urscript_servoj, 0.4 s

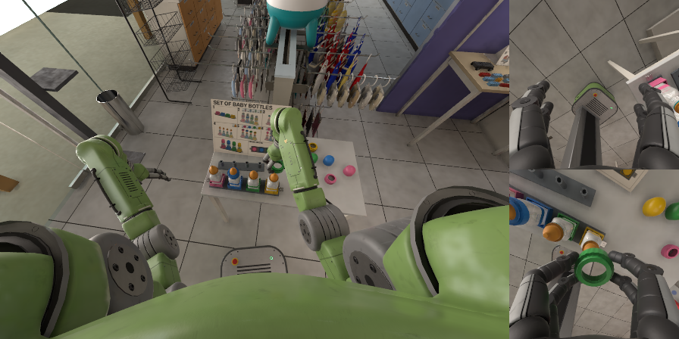R joints -10 -25 88 49 122 145 -153, 466 -133 230, -1 -1 -100, 26 -97 1, 42, tips 19 -29 146, 18 29 146, -18 30 146, -18 -30 146. L joints 31 -25 80 58 121 147 -138, 410 396 216, 0 0 -100, 67 -75 0, 126, tips 18 74 147, 18 -74 147, -18 -74 147, -18 74 147. Torso joints 759. Base. Camera 99 -5 849, 50 -4 -87, -8 -100 0
servoj([-0.1722, -0.4449, 1.5311, 0.8480, 2.1253, 2.5248, -2.6697]) # right
rq_move(171) # right
set_thumb([0.019, -0.029, 0.146]) # right
set_index([0.018, 0.029, 0.146]) # right
set_middle([-0.018, 0.030, 0.146]) # right
set_ring([-0.018, -0.030, 0.146]) # right
servoj([0.5426, -0.4384, 1.3928, 1.0072, 2.1113, 2.5588, -2.4150]) # left
rq_move(0) # left
set_thumb([0.018, 0.074, 0.147]) # left
set_index([0.018, -0.074, 0.147]) # left
set_middle([-0.018, -0.074, 0.147]) # left
set_ring([-0.018, 0.074, 0.147]) # left
set_torso([0.759])
set_base([0.000, 0.000, 0.0000])

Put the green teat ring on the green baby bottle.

servoj([-0.3765, -0.2575, 1.3836, 0.7373, 2.2555, 2.3641, -2.8539]) # right
rq_move(200) # right
set_thumb([0.018, -0.020, 0.144]) # right
set_index([0.018, 0.016, 0.143]) # right
set_middle([-0.018, 0.017, 0.143]) # right
set_ring([-0.018, -0.017, 0.143]) # right
servoj([0.5432, -0.4399, 1.3946, 1.0074, 2.1111, 2.5601, -2.4166]) # left
set_base([0.000, 0.000, 0.0003])
